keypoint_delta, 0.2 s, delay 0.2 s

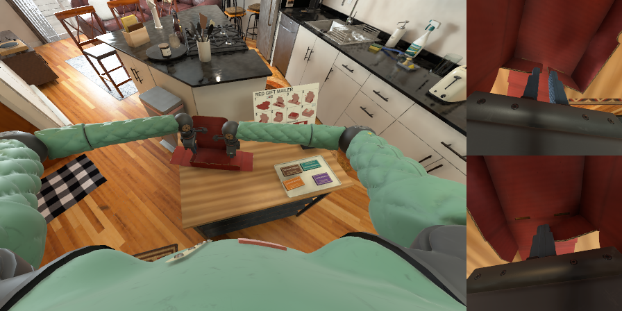R -8 736 516, 0 100 0, -1 0 100, 0. L -220 709 539, 5 100 0, 2 0 -100, 18. Base. Head -3 54. Camera 778, 0 82 58, 100 0 0

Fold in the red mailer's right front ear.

R530443488490501507503500505 L499504500500500494499500503 B500500500 E501499
